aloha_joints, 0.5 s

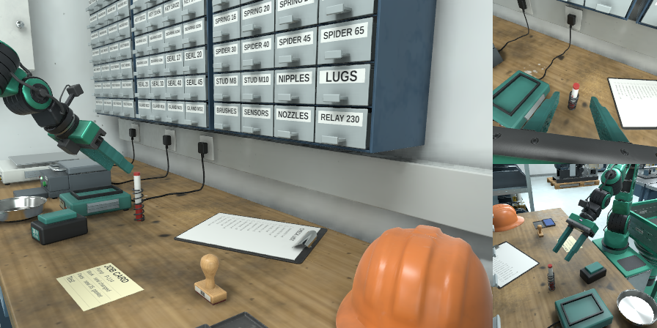R joints -38 -9 -1 138 14 2 11, 713 181 162, 72 26 -65, 34 -94 0, 64. Camera 385 -789 347, 60 78 -18, 79 -61 0
[-0.663, -0.160, -0.009, 2.411, 0.239, 0.034, 0.185, 0.50]

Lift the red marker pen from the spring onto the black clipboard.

[-0.641, -0.023, -0.037, 2.386, 0.200, -0.090, 0.181, 0.31]
